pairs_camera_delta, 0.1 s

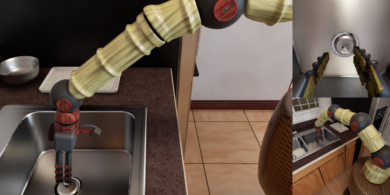R -248 219 819, -18 81 56, 5 58 -81, 60. Camera 731, -1 -82 -58

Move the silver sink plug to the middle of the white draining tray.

position x=+0 y=+7 z=+1
